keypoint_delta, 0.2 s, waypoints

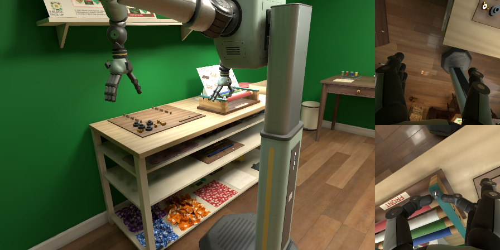R 228 390 1573, -1 100 0, -95 -1 -30, 15, tips 0 -19 129, 23 89 140, 0 14 131, -23 92 138. L -272 210 1000, 0 100 0, 63 0 78, 126, tips 0 76 145, 23 -74 147, 0 -74 147, -23 -74 147. Base. Camera 503, -2 34 94, 100 5 0

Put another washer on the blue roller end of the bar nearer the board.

R499482500510500503488499495t500494500i500512491m500506500r500508493 L500500500501500500501500500 B500500499
